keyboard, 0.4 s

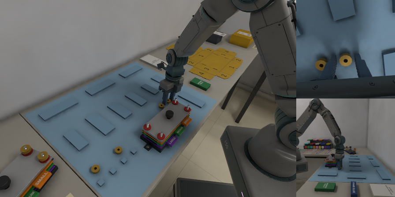R 141 528 639, 0 100 0, 75 0 66, 38. Base. Camera 543, 5 63 77, 100 -9 0

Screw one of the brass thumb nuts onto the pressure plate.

> x25
